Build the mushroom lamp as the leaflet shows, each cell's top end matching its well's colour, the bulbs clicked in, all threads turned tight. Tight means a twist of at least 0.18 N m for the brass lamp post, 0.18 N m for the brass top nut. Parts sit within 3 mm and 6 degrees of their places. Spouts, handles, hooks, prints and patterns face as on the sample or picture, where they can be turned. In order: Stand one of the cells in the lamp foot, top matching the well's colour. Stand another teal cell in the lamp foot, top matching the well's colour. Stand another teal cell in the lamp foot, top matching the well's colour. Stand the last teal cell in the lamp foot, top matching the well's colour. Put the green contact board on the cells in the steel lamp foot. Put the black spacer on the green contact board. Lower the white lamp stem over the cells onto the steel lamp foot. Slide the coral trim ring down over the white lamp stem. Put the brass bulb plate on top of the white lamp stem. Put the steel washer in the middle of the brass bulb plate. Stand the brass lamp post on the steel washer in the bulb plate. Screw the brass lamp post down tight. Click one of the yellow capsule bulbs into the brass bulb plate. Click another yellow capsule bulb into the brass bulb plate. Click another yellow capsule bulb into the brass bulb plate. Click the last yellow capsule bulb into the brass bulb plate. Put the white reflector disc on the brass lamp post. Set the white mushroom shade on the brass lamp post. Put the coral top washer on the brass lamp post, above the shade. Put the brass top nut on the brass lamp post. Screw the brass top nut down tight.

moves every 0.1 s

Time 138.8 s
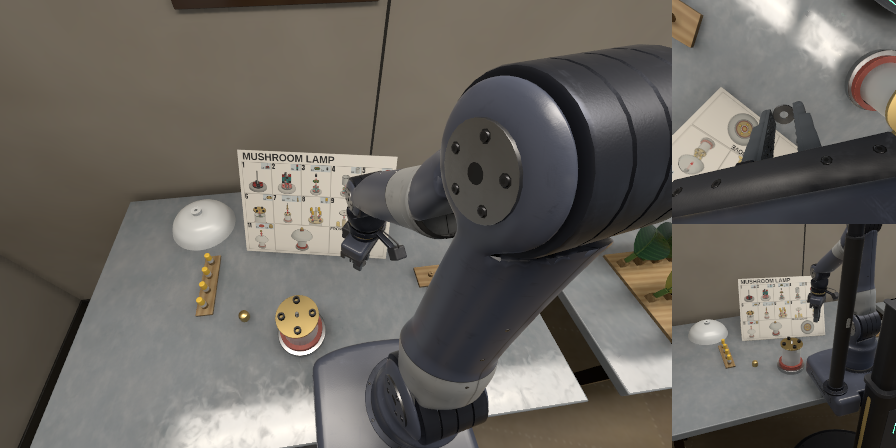C552 R511647338501600501445501417023e528524286 E493553

R455498472
R456498471
R458499469
R459501468
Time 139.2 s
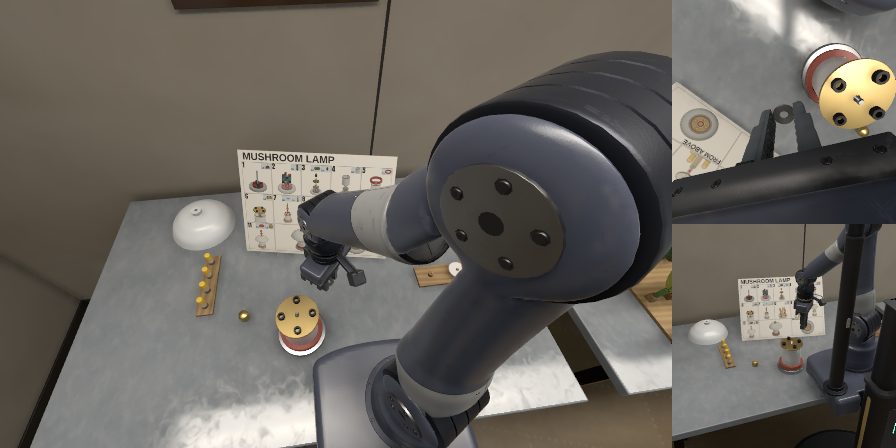C552 R492646325501600501445501417023e526523281 E493553

R460502466
R463504466
R472507473
R482509483
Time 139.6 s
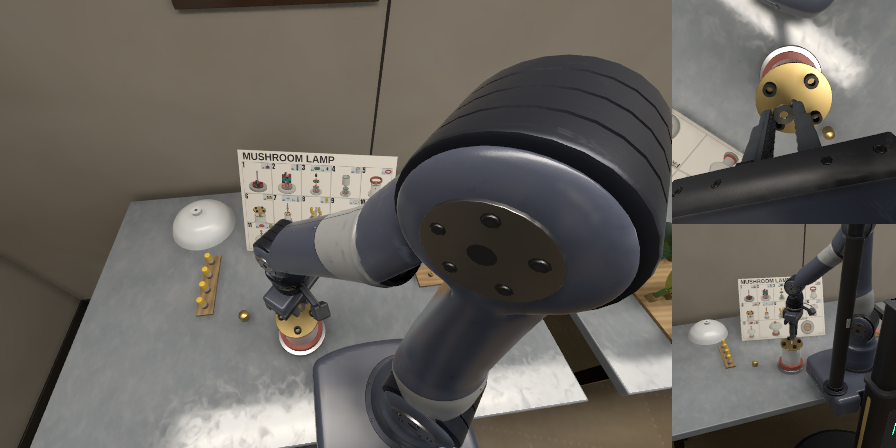C552 R478649312500600500445501417023e521524280 E493553

R492506492
R498502498500500500500
hold
hold
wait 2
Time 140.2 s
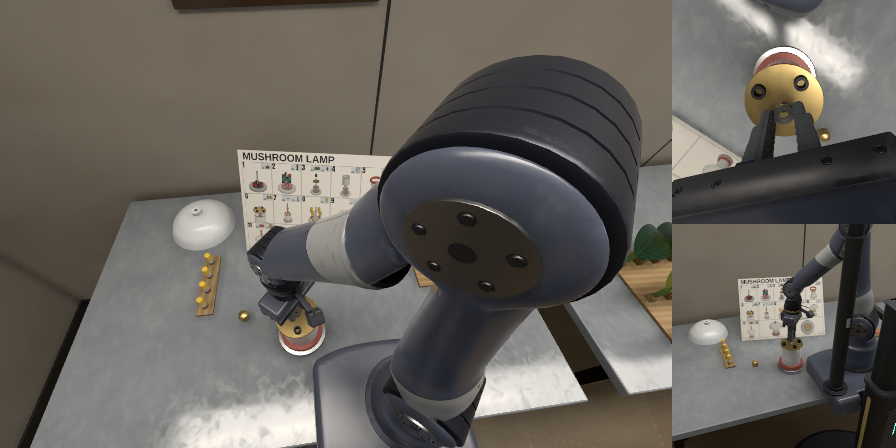C552 R477650311500600500445500417023e519524280 E493553

hold
R501500501
hold
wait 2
R501502499
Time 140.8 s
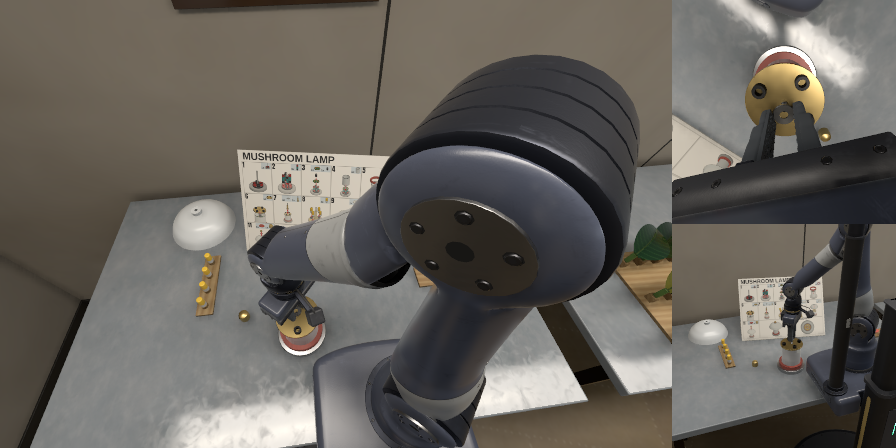C552 R477650311500600500445500417023e519524280 E493553

R501505499
R501507499
R501506500
R501503500
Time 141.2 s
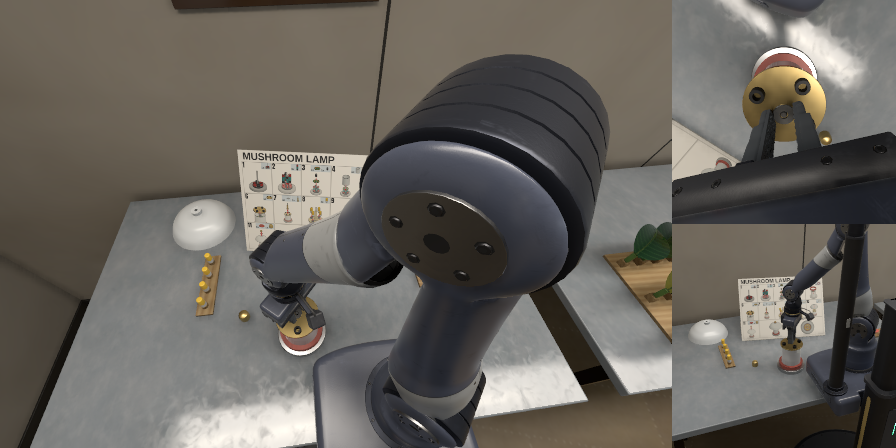C552 R477653311500600500445500417023e517525282 E493553

hold
hold
R501502500
R501505500
R501506500
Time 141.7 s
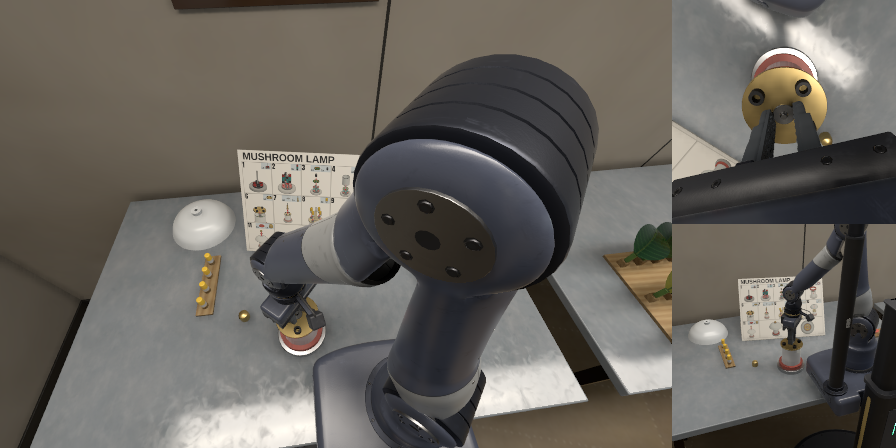C552 R477654311500600500445500417023e516525283 E493553

R501505500
R501503500
hold
hold
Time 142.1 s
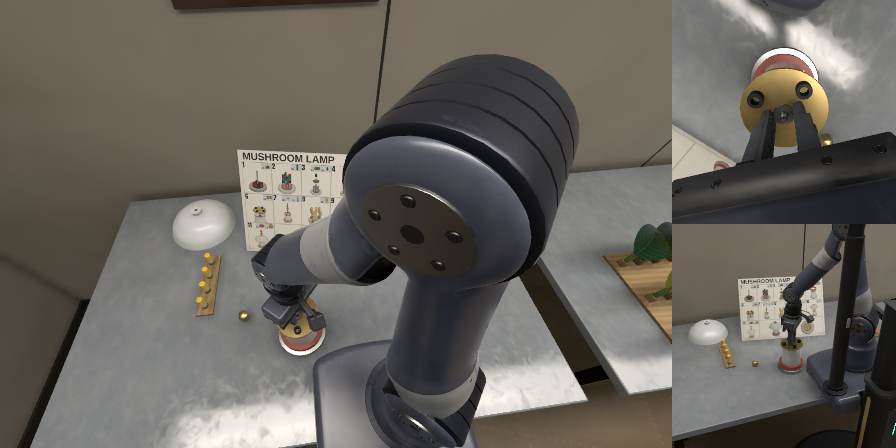C552 R477655311500600500445500417023e515525284 E493553

R500501500500500500510
hold
hold
hold
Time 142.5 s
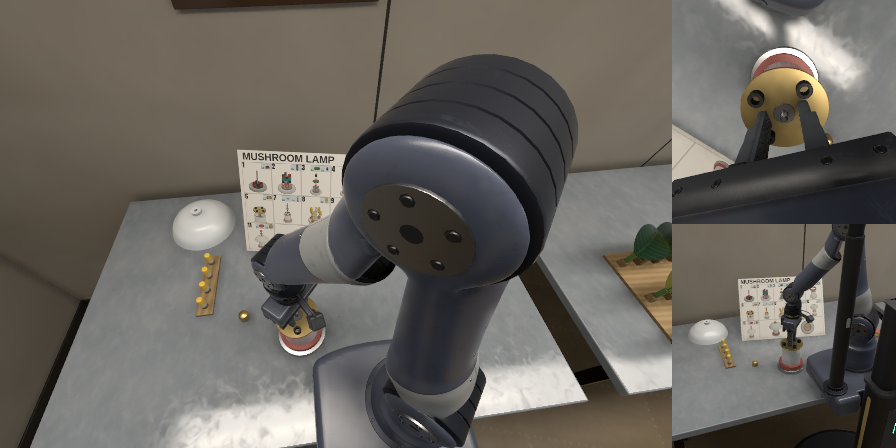C552 R477655311500600500445500417032e514525284 E493553

R501495500
R502485500
R508476507500498500500
R518470519501494501500
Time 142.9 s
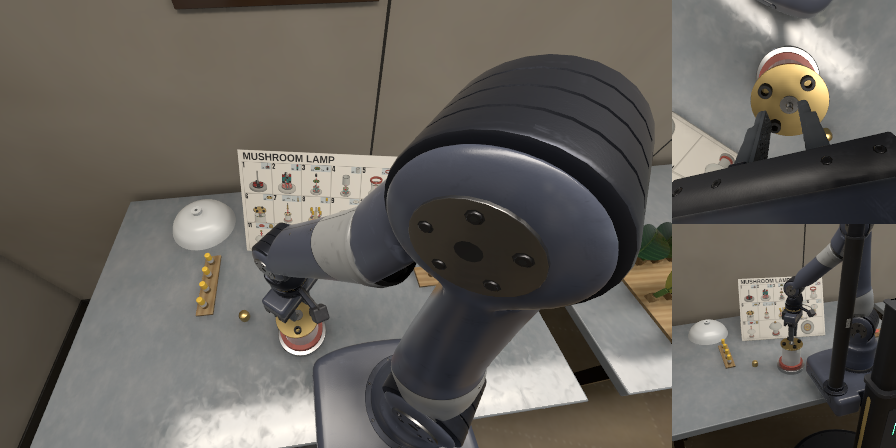C552 R479648313500600500447500415033e520524280 E493553

R527472530502491501500
R534478536503489501500
R537485539503488500500
R538488540503487500500
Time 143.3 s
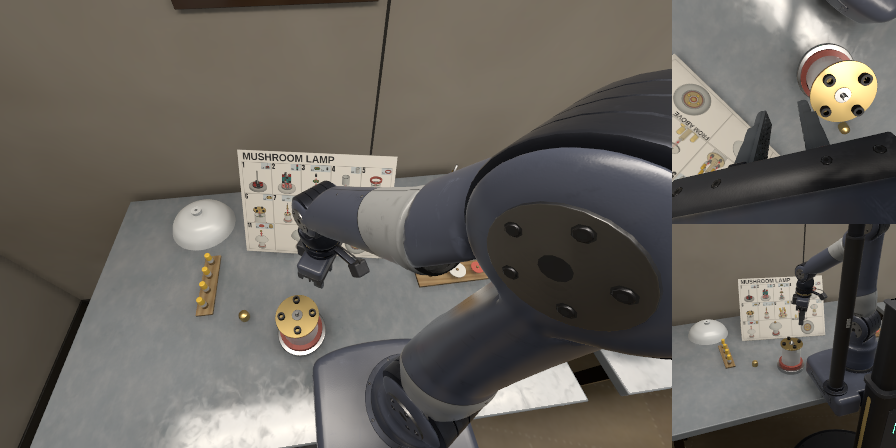C552 R494639329498600504461503408033e529523275 E493553

R537490541503487500500
R539492541504487499500
R539494542504487498500
R538495541504488498500
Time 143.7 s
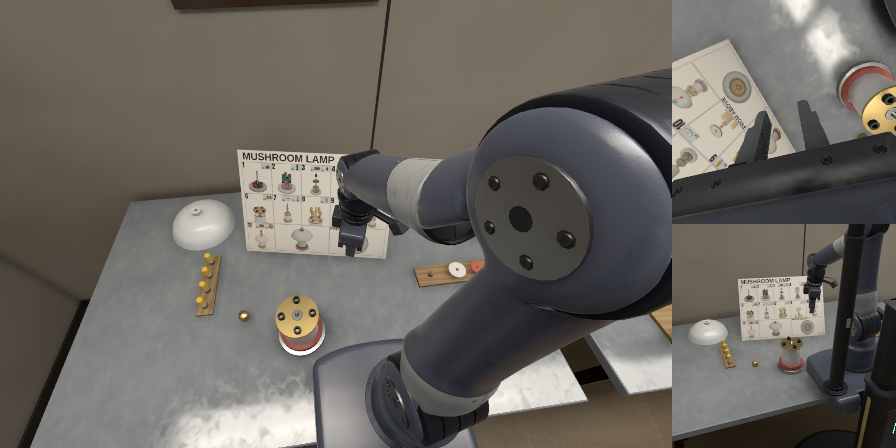C552 R510636346498600508480508402033e530523278 E493553

R539496542504488498500
R539497541504487497500
R539499541504487497500
R539499541504488497500
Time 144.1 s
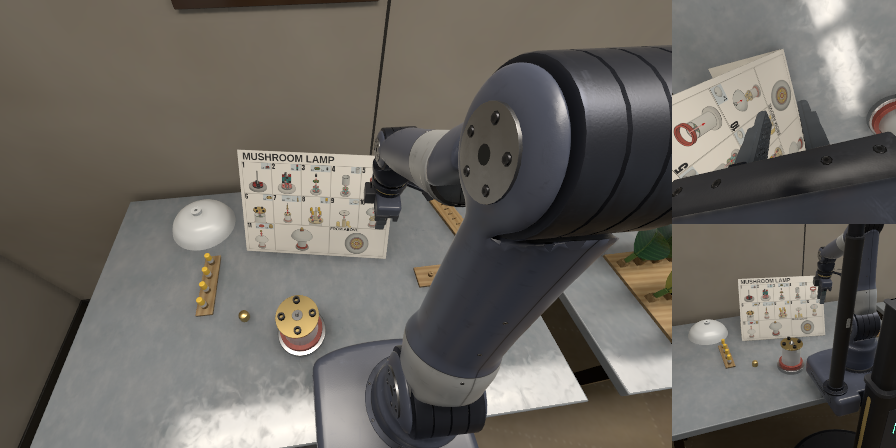C552 R527634364499599513498513401033e531524287 E493553

R539500541504488496500
R539501542503487495500
R539502542503488495500
R539503542503488495500
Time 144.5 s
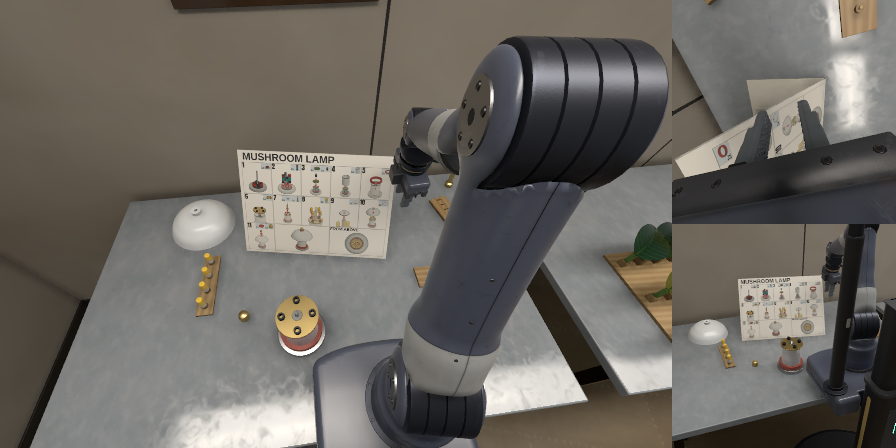C552 R543635381502598517517517403033e535527300 E493553

R540503542503488495500
R540504541503488494500
R539505541503488494500
R539506541502488494500
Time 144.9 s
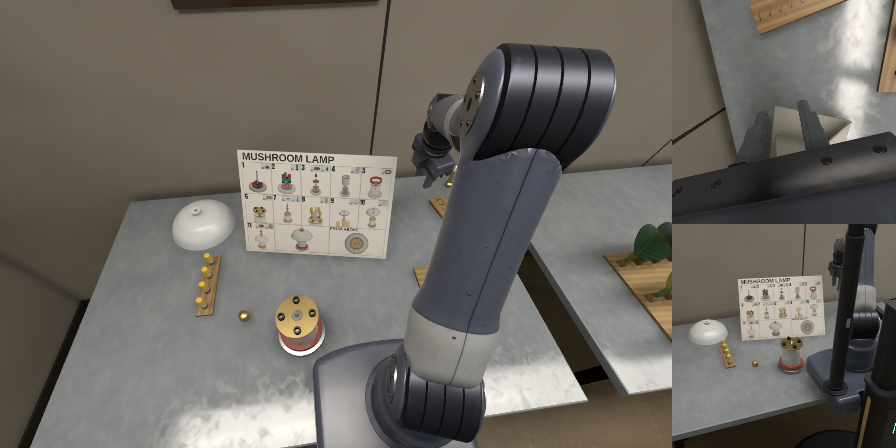C552 R561637399506597521536518408033e541534314 E493553

R539507540502489493500
R538508540501489493500
R539509540501489493500
R538510540501489493500
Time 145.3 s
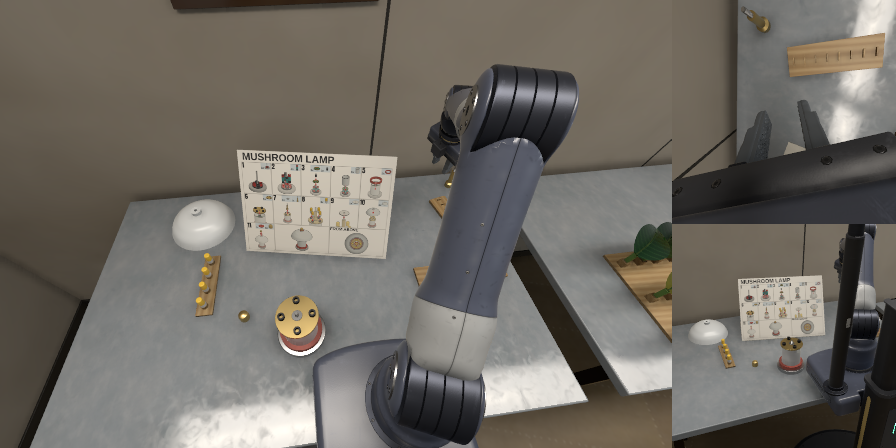C552 R578640416512596524552514416033e548544327 E493553

R538511539500489492500
R537513538500490492500
R537516538499490492500
R536519537499490493500
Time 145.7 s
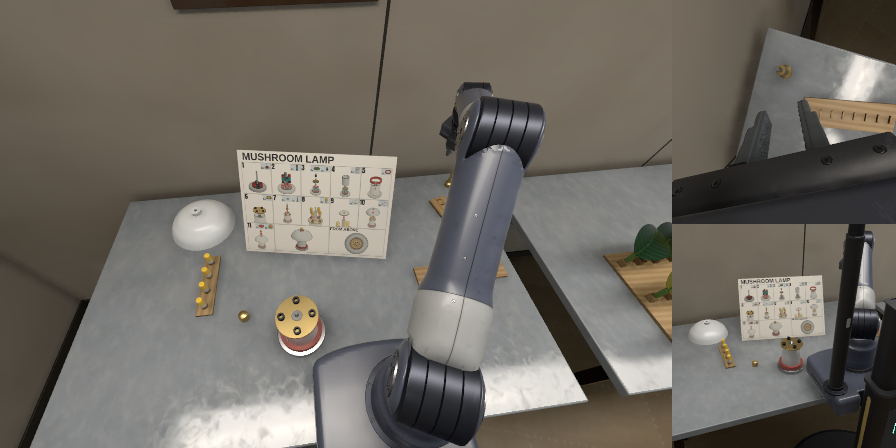C552 R594647432519595524566506425033e556561340 E493553

R532522532499491494500
R525523525499493494500
R515517516500496496500
R506507507
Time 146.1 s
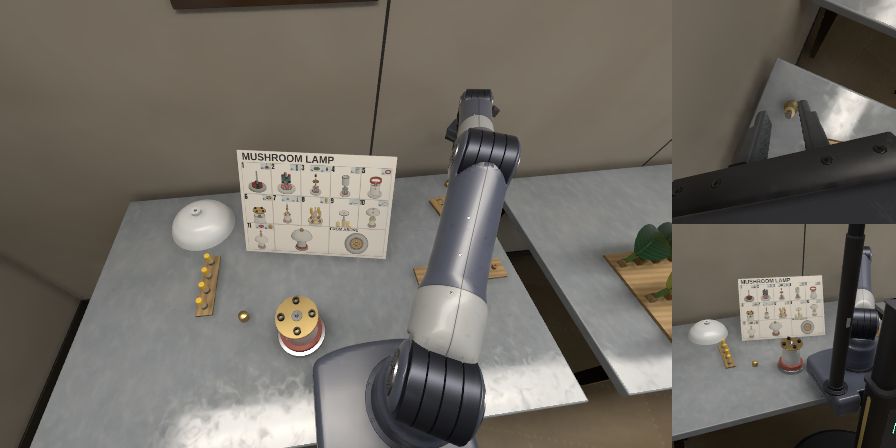C552 R603655442523594524572500431033e561580349 E493553

R501500501
hold
hold
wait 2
R499498498
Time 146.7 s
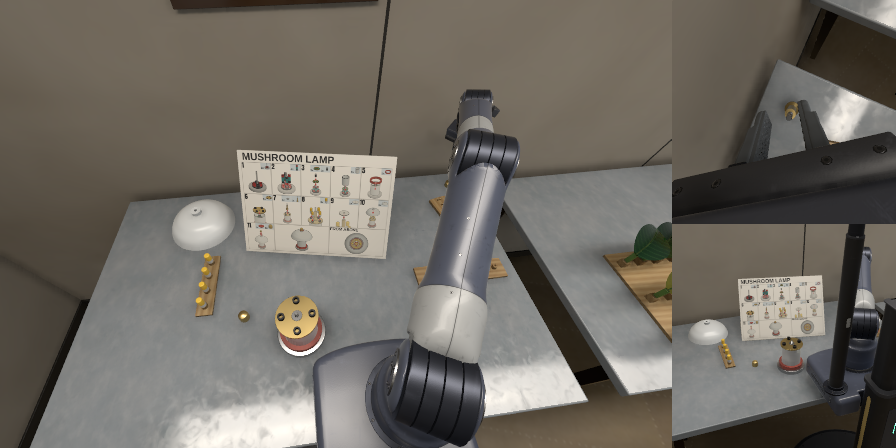C552 R603655442523594525572500431033e561580350 E493553

hold
R499499499
hold
hold
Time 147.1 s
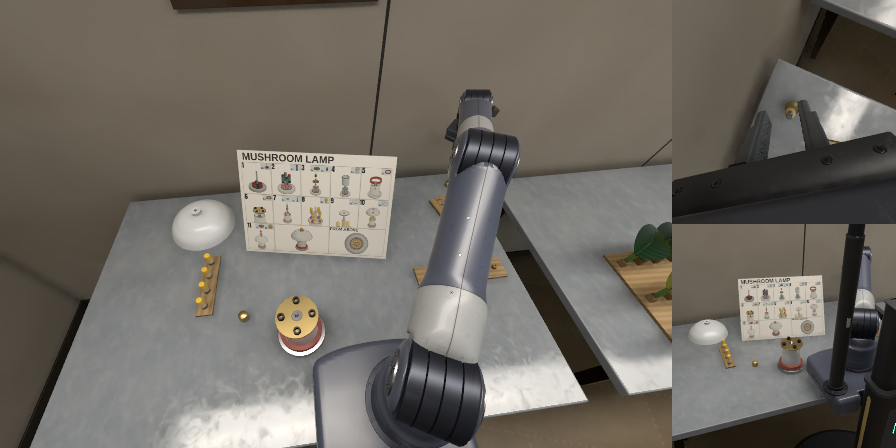C552 R603655442523594525572500431033e561580350 E493553

R499509498500500500503
R499520497
R499528497
R500529497
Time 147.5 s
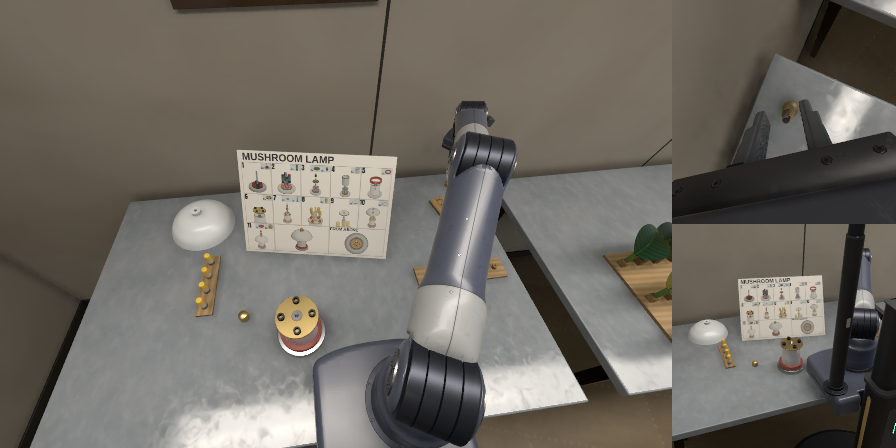C552 R603664441523594525572500431036e561582350 E493553

R500530498
R500527499
R500520499
R500513499
